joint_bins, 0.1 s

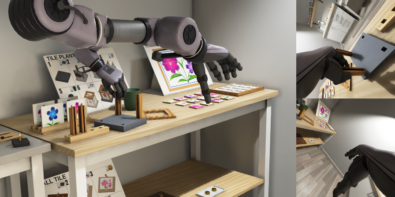R joints -46 17 132 14 -27 -17, 299 -290 273, 39 -7 -92, 86 39 33, 96, tips 15 -12 123, 26 105 124, 5 106 125, -16 106 122, -40 102 103. L joints 19 30 46 77 -59 -127, 494 471 107, 44 14 -89, -27 96 1, 14, tips 15 -32 124, 22 -61 125, 5 -60 125, -12 -43 56, -28 -40 51. Torso joints 788. Base. Camera -529 -1107 494, 59 78 -21, 80 -60 -3

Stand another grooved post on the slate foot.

128 128 128 128 128 128 255 128 128 128 128 128 128 128 128 128 128 128 128 128 128 128 128 128 128 128 128 128 0 127 138 132 128 123 130 128 122 130 128 128 128 128 128 128 128 128 128 128
